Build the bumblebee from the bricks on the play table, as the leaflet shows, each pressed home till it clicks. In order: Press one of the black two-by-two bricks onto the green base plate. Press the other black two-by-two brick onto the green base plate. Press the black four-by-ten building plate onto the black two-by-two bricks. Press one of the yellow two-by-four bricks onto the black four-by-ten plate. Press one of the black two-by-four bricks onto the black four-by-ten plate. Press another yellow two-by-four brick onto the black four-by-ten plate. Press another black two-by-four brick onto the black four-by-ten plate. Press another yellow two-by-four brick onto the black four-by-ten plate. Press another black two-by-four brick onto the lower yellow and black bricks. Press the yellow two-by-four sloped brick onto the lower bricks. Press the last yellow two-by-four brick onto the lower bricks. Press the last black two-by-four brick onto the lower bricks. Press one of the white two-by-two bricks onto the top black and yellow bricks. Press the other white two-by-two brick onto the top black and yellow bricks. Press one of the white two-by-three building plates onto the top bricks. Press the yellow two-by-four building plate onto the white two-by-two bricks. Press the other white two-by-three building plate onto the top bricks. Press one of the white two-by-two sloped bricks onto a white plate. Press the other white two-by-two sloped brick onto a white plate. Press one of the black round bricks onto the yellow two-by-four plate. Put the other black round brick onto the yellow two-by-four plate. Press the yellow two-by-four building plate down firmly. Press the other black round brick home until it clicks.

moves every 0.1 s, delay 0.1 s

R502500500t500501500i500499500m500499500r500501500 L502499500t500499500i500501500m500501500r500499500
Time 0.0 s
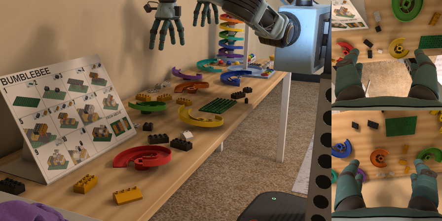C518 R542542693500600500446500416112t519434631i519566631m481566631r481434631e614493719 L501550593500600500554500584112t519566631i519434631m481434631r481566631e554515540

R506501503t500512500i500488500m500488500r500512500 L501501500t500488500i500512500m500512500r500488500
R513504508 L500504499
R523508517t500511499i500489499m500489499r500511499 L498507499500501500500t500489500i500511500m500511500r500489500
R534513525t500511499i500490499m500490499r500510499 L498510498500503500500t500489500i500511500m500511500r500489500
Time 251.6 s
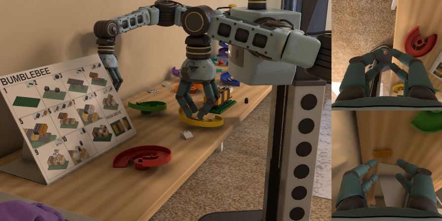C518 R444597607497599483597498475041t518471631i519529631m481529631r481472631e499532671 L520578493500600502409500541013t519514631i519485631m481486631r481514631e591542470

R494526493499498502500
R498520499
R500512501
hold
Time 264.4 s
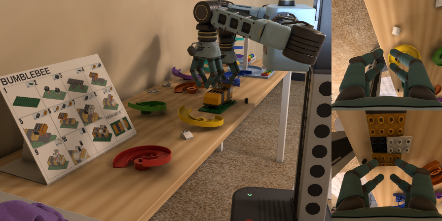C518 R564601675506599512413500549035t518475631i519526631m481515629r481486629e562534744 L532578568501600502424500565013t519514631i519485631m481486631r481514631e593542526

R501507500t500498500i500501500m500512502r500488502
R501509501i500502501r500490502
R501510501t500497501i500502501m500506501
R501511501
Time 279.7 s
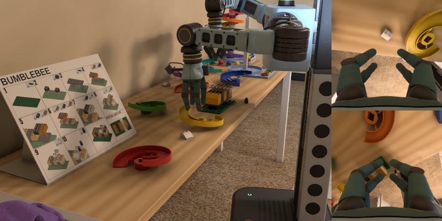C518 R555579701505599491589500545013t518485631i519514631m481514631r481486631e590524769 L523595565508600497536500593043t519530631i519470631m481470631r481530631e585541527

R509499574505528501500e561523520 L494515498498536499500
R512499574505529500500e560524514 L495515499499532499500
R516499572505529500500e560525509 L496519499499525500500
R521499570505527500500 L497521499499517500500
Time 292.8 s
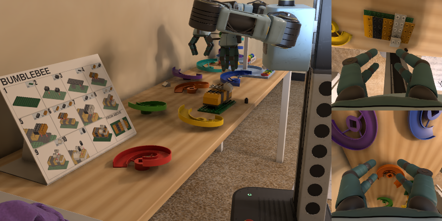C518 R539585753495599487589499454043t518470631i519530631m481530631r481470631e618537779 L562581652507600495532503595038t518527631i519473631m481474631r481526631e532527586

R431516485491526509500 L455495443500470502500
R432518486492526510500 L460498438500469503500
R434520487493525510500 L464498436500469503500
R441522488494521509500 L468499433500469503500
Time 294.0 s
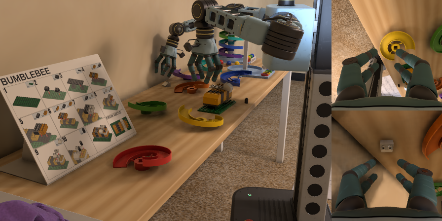C518 R495607743469593480555500416044t518470631i519530631m481530631r481470631e586539769 L532578584501600502431499572038t518527631i519473631m481474631r481526631e580539528

Re498500500 L503499459498493500500e529510495
L503500469499496500500
L502500479499498500500
R501500500 L502500488
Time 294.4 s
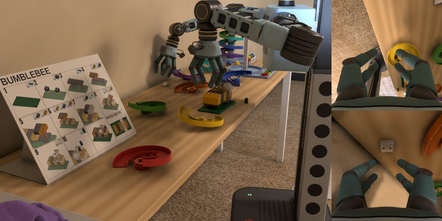C518 R495607743469593480555500416044t518470631i519530631m481530631r481470631e586539769 L533578570500600501424499565038t518527631i519473631m481474631r481526631e592543526

hold
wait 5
L501499501
hold
hold
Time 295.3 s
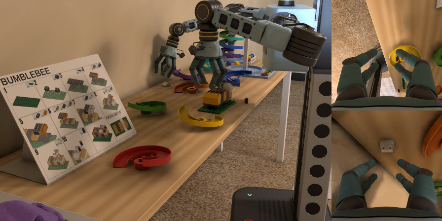C518 R495608743469593480555500416044t518470631i519530631m481530631r481470631e586539769 L533578568501600500424500565038t518527631i519473631m481474631r481526631e594543526

hold
R501506500
R502513500
R502520500
R502522501500499500500e496505498
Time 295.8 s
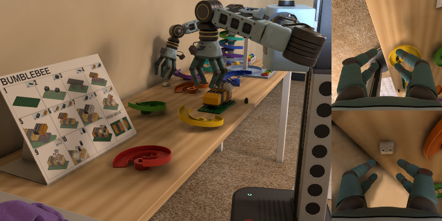C518 R495611743469593480555500416044t518470631i519530631m481530631r481470631e585540769 L533578568501600500424500565038t518527631i519473631m481474631r481526631e594543526

R502520501
R501515500 L501500500
R501511499
R501507500
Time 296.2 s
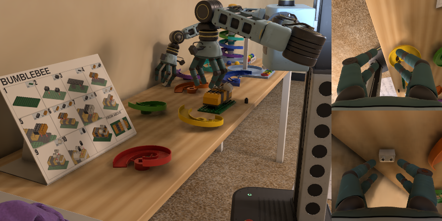C518 R495617744470593480556500417044t518470631i519530631m481530631r481470631e584542768 L533578568501600500424500565038t518527631i519473631m481474631r481526631e594543526

hold
hold
hold
Rt500505500i500495500m500495500r500505500
hold
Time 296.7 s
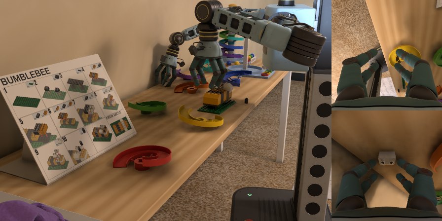C518 R496619744469593480556500417044t518470631i519530631m481530631r481470631e584543768 L533578568501600500424500565038t518527631i519473631m481474631r481526631e594543526

Rt500505500i500495500m500495500r500505500
Rt500505500i500495500m500495500r500505500
Rt500505500i500495500m500495500r500505500
Rt500505500i500495500m500495500r500505500
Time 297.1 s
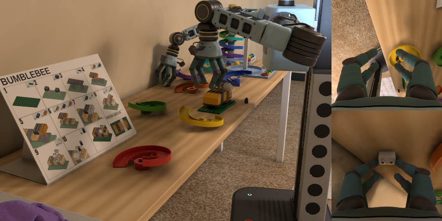C518 R495619744469593480556500417032t518476631i519524631m481524631r481475631e584543768 L533578568501600500424500565038t518527631i519473631m481474631r481526631e594543526

Rt501500500i500501500m500495500r500505500
Rt500499500i500501500m500495500r500505500
Rm500495500r500505500
Ri500499500m500495500r500505500
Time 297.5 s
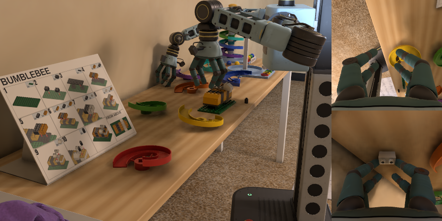C518 R495619744469593480556500417031t519477631i519524631m481518631r481481631e584543768 L533578568501600500424500565038t518527631i519473631m481474631r481526631e594543526

Rm500495500r500505500
Rm500495500r500505500
Rm500495500r500505500
Rm500495500r500505500
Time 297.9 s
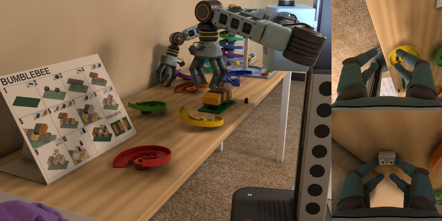C518 R495619744469593480556500417031t518477631i519524631m481513631r481487631e584543768 L533578568501600500424500565038t518527631i519473631m481474631r481526631e594543526

Rm500495500r500505500
Rm500495500r500505500
Rm500496500r500505500
Rt500514496i500479493m500483491r500517491
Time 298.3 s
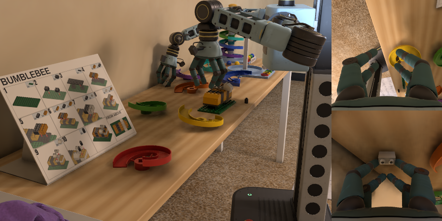C518 R495619744469593480556500417031t518477631i519524631m481508631r481492631e584543768 L533578568501600500424500565038t518527631i519473631m481474631r481526631e594543526

Rt500526488i500462480m500467475r500533475
Rt500534480i500453466m500459460r500541460
Rt500532482m500460462r500540462
Rt500532483i500452466m500460462r500540462
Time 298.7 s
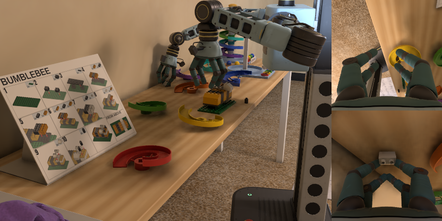C518 R495619744469593480556500417024t518481630i519521631m481505630r481495630e584543768 L533578568501600500424500565038t518527631i519473631m481474631r481526631e594543526

Rt500531483
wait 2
R501492500
R501483499
R502471498500502500500
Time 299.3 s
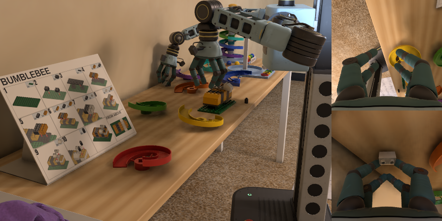C518 R496618744469593480556500417024t518481630i519521631m481504630r481496630e584543768 L533578568501600500424500565038t518527631i519473631m481474631r481526631e594543526

R504463494499506500500
R510460481499513500500
R515461465499520500500
R514465448499526500500
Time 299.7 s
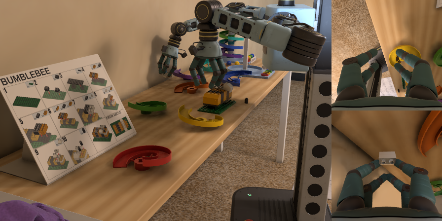C518 R497605739467593482547500412024t518481630i519521631m481504630r481495630e587538770 L533578568501600500424500565038t518527631i519473631m481474631r481526631e594543526

R508469437499530499500e482476486
R494471432499532500500e464475472
R481472434499533500500e454475460
R470474444499531500500
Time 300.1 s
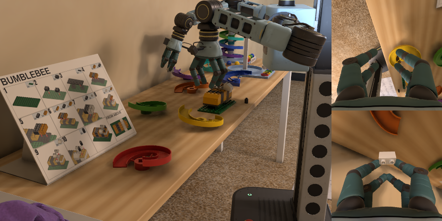C518 R500595721464593493517499401024t518481630i519521631m481504630r481495630e583529766 L533578568501600500424500565038t518527631i519473631m481474631r481526631e594543526

R464477455498527500500
R463482468498519500500
R466486478499512501500
R474491487499507501500
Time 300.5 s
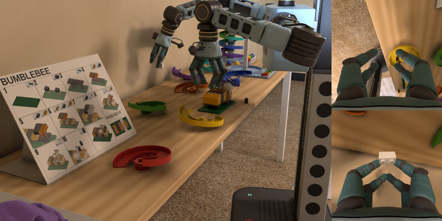C518 R486586702464593505481498402024t518481630i519521631m481504630r481496630e567524749 L533578567501600500424500565038t518527631i519473631m481474631r481526631e594543526

R482493493
R490496497
hold
hold
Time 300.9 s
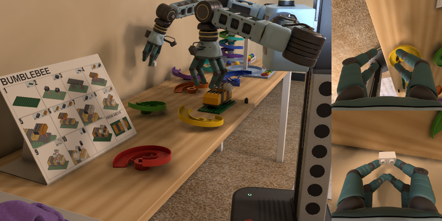C518 R480584699464593506477498403024t518481630i519521631m481504630r481496630e562525741 L533578568501600500424500565038t518527631i519473631m481474631r481526631e594543526

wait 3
R501499502
hold
hold
R502500502t500531484i500452465
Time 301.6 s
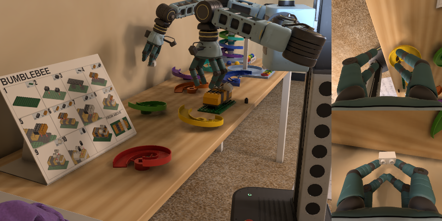C518 R479584700463593506477497403024t518481630i519521631m481504630r481496630e562525741 L533578568501600500424500565038t518527631i519473631m481474631r481526631e594543526

hold
hold
hold
R501499500 B498501499
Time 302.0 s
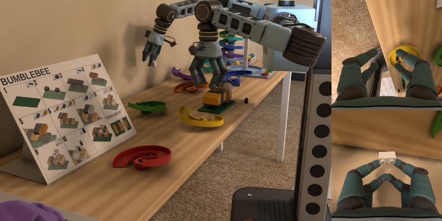C518 R480584700463593506477497403024t518481630i519521631m481504630r481496630e562525741 L533578568501600500424500565038t518527631i519473631m481474631r481526631e594543526

B492506495
B482512490
B472519485
R504497498501500501500 B464524481
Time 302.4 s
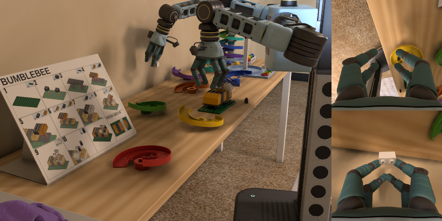C518 R484585699464593507475497403024t518481630i519521631m481504630r481496630e566525739 L535578566501600500426501567038t518527631i519473631m481474631r481526631e595543523

B458529478
B453533475
B448537472
B446538470
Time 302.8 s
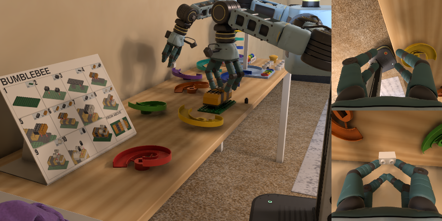C518 R504584692464593510468498405024t518481630i519521631m481504630r481496630e587524727 L546578555501600500430500572038t518527631i519473631m481474631r481526631e602543510

B445539470
B446538471
B449536472
B453533474
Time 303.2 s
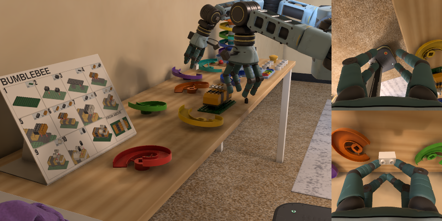C518 R528584681465593513460498408024t518481630i519521631m481504630r481496630e613525709 L558578542501600500437500578038t518527631i519473631m481474631r481526631e609543492

B459529477
B466524481
B474518486
Ri499452464 B482511491
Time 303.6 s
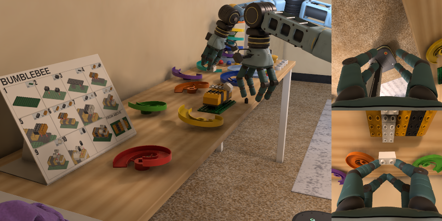C518 R545584673466593516454498411024t518481630i519521631m481504630r481496630e633525694 L565578531501600500442500582038t518527631i519473631m481474631r481526631e613543478

B492505495
hold
hold
hold
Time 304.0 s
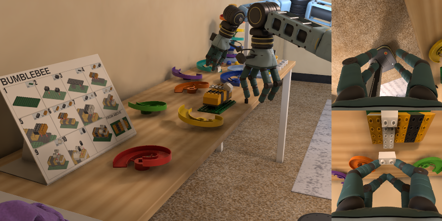C518 R548584671466593516453498412024t518481630i519521631m481504630r481496630e638525690 L566578530501600500443500582038t518527631i519473631m481474631r481526631e614543474

R502498498500500500500
hold
hold
hold
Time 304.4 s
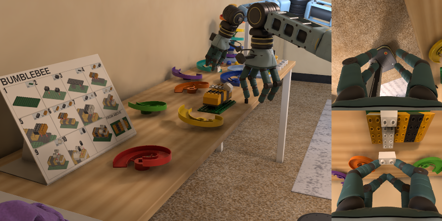C518 R548584671466593516453498412024t518481630i519521631m481504630r481496630e637525690 L566578530501600500443500582038t518527631i519473631m481474631r481526631e614543474

R499505500
R498511498
R498517498
R499519499
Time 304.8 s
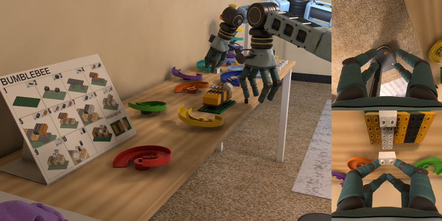C518 R547586671466593516453498412024t518481630i519521631m481504630r481496630e637525690 L566578530501600500443500582038t518527631i519473631m481474631r481526631e614543474

R500516501
R501512500
R502506500
hold
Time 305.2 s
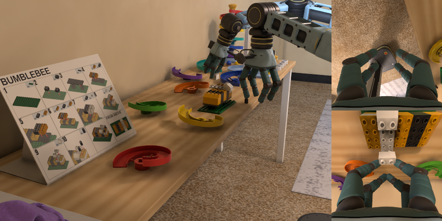C518 R546592671466593516453498412024t518481630i519521631m481504630r481496630e636528689 L566578530501600500443500582038t518527631i519473631m481474631r481526631e614543474

Rt501530485i499452463
R501500501
hold
hold
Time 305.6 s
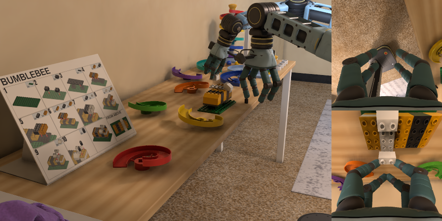C518 R546592671466593516453498412024t519481630i519521631m481504630r481496630e636528689 L566578530501600500443500582038t518527631i519473631m481474631r481526631e614543474

hold
R501502500500499500500
R500505499500498500500
R500510499
R500512499501498500500
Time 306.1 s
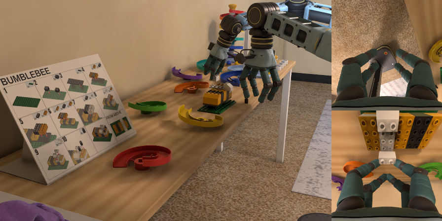C518 R546593671466593515454498411024t519481630i519521631m481504630r481496630e636529689 L566578530501600500443500582038t518527631i519473631m481474631r481526631e614543474

R501512500
R501510501
R502508501
R501506501
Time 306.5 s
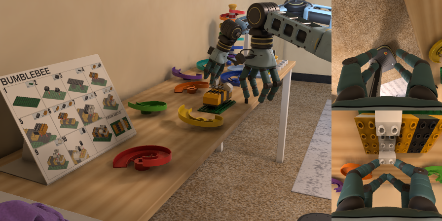C518 R546598670466593516456499410024t519481630i519521631m481504630r481496630e635531689 L566578530501600500443500582038t518527631i519473631m481474631r481526631e614543474

R501505500
R501506500
R502508500
R502509501
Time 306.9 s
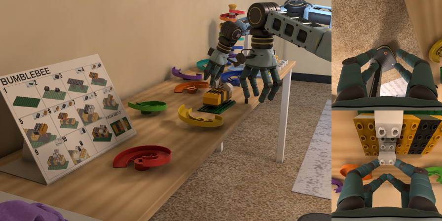C518 R546599670466593516456499410024t519480630i519521631m481504630r481496630e635532689 L566578530501600500443500582038t518527631i519473631m481474631r481526631e614543474

R502507501
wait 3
R502502500
R501500500t500524490i500460476m500467474r500533474
R501499500t500509497i500485494m500487493r500513493
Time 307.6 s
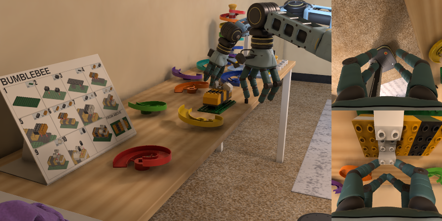C518 R546600670466593515455499410024t519481630i519521631m481504630r481496630e635532689 L566578530501600500443500582038t518527631i519473631m481474631r481526631e614543474

Rt500499500i500501500m500501500r500499500
Rt500497500i500503500m500503500r500497500
Rt500496500i500504500m500505500r500496500
Rt500490500i500509500m500518500r500482500
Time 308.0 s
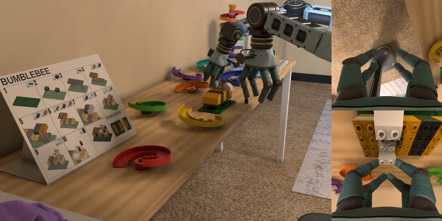C518 R546600670466593516456499410029t519478630i519523631m481507631r481493631e635532689 L566578530501600500443500582038t518527631i519473631m481474631r481526631e614543474

Rm500518500r500482500
Rt500497500i500502500m500514500r500485500
R501498501t500503500i500497500m500507500
R501492501
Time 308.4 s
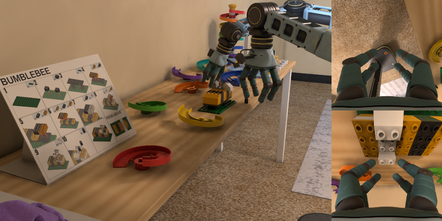C518 R546600670466593516456499410045t519469630i519530631m481523631r481477631e635532689 L566578530501600500443500582038t518527631i519473631m481474631r481526631e614543474

R502484501499499500500
R505476500499493499500
R508472500499486499500t500504500i500495500m500496500r500504500
R515475500499477498500
